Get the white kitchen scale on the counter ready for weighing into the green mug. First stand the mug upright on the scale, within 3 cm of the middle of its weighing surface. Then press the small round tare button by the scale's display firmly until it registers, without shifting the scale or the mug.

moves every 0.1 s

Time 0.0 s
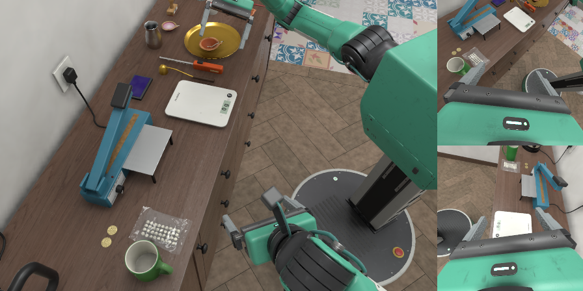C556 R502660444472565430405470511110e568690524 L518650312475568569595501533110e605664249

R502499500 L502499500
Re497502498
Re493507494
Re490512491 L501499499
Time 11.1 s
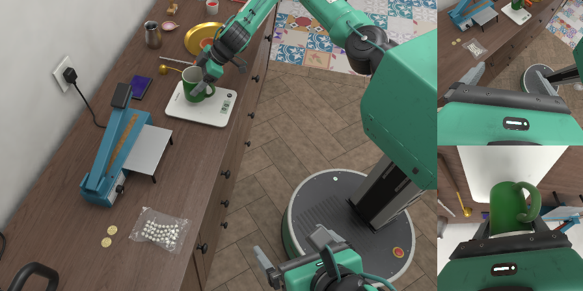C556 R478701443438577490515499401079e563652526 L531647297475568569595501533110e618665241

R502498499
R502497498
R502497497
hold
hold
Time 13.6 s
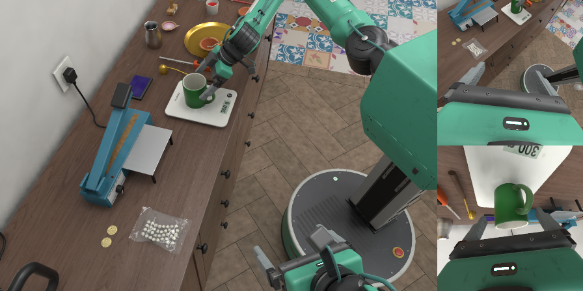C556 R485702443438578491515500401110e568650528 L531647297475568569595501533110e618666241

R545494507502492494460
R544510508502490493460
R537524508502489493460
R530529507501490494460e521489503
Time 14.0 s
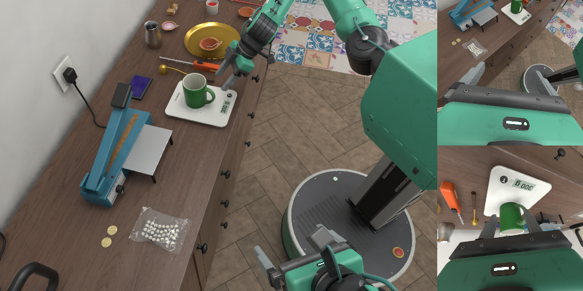C556 R504704447447583485528501404049e583640532 L532647297475568569595501533110e618665241

R522526506501493495479
R515517504501496497500
R508508502
hold
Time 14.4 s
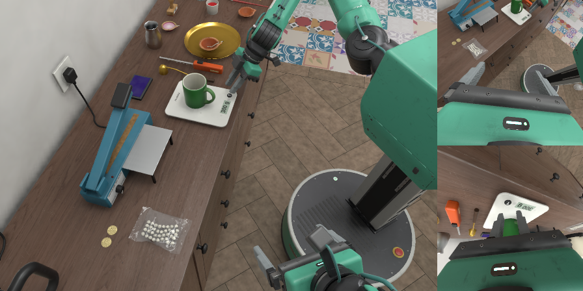C556 R510712448452586482535500406028e587638532 L531647297475568569595501533110e618665241

hold
hold
hold
R501499501
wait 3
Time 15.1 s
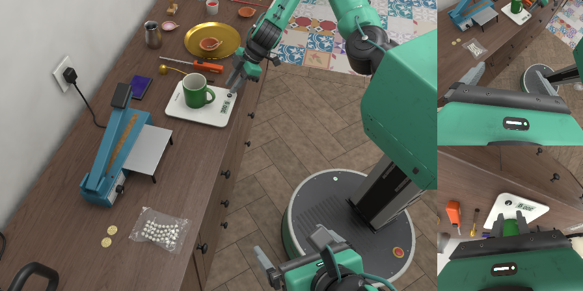C556 R510712449452586483535500406028e587638532 L532647297475568569595501533110e618665241

R499504500500500500472
R498510500
R498512499
R500512499
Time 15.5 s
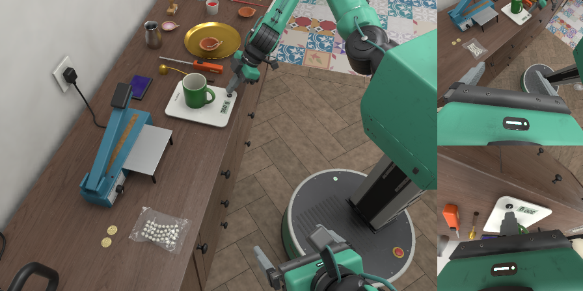C556 R509715449452586483535500406000e585639532 L531647297475568569595501533110e618665241

R501510499
R501509500
R501509500
R501507500
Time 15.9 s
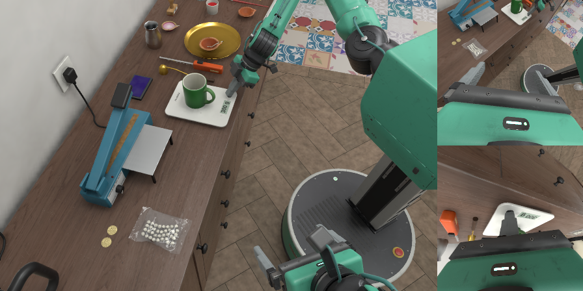C556 R509720449452586482535500406000e583640532 L532647297475568569595501533110e618665241

R501505500
hold
hold
R501496500
R501488500500500500540
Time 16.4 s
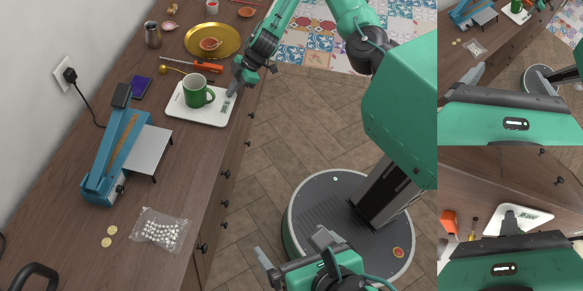C556 R509720449451586482535501406000e583640532 L532647297475568569595501533110e618666241

R498481501500500501540
R497478502500500500540
R495476504500500500540
R494474505500500500540
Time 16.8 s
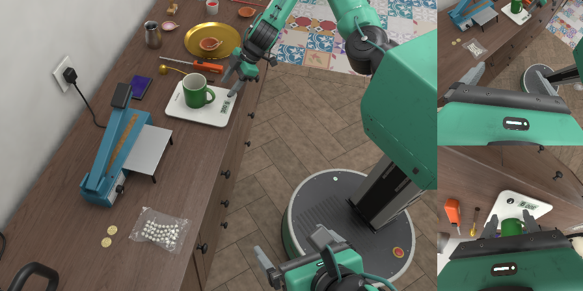C556 R507711450452586483535501406066e586638532 L532647297475568569595501533110e618665241

R494472507500500500540e509499502
R494471509500500500524e509501502
R496473510
R497477509
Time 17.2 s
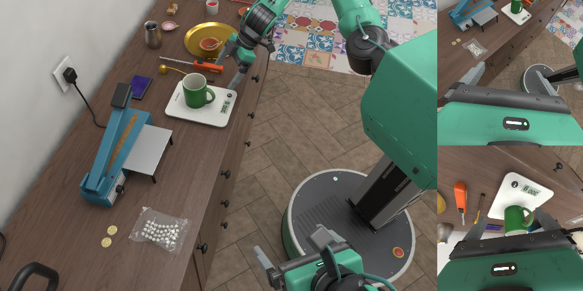C556 R504700453452586482535500406110e591637533 L532647297475568569595501533110e618665241

R498482507
R499488505
R500493503
hold
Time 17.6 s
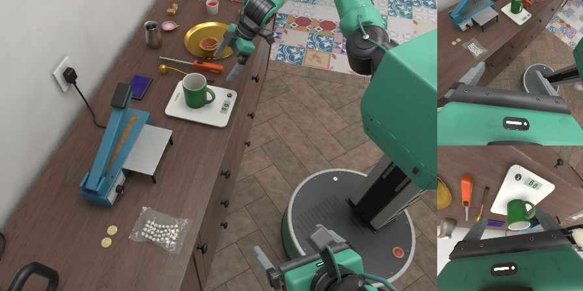C556 R503695456452586482535500406110e593636533 L531647297475568569595501533110e618665241

R501499500
hold
hold
hold
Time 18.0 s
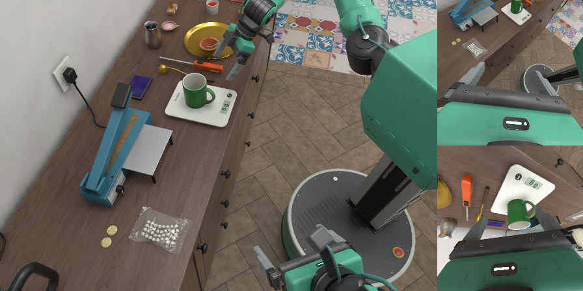C556 R503695456452586482535500406110e593636533 L531647297475568569595501533110e618665241

hold
hold
hold
hold
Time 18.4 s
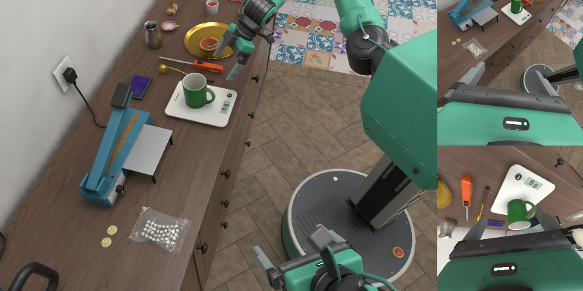C556 R503695456452586482535500406110e593636533 L531647297475568569595501533110e618665241

done
